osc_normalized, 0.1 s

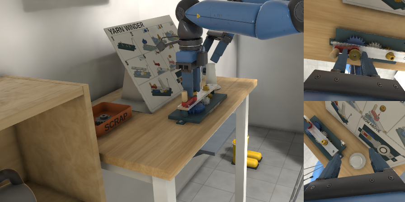R 501 -127 122, 33 45 -83, 81 -59 1, 74. L 454 120 77, 1 -1 -100, -1 -100 1, 36. Base. Camera 79 903 357, 52 -79 -33, -85 -53 -8

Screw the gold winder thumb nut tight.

[0.000, 0.000, 0.000, 0.000, 0.000, 0.000, -0.58, 0.000, 0.003, 0.005, 0.000, 0.001, 0.346, 0.24, 0.000, 0.000, 0.000]
